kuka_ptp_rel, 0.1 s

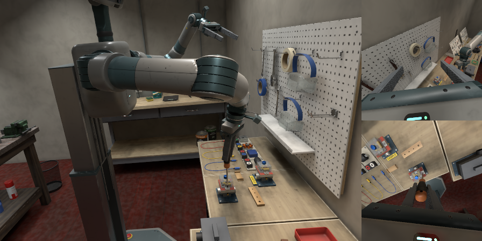R joints 89 36 -112 107 94 -65 -77, 520 -141 226, -16 13 -98, -57 -82 -1, 32. L joints 65 63 -22 112 -84 73 0, 624 314 693, 63 -63 -46, -71 -71 0, 128. Torso joints 862. Base. Camera 364 -1041 700, -3 95 -32, 100 0 -9

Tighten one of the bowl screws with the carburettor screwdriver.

R: PTP_REL {A1 0.08, A2 0.91, A3 -0.36, A4 1.82, A5 -2.64, A6 1.42, A7 11.66}
R: GRIP(23.3)
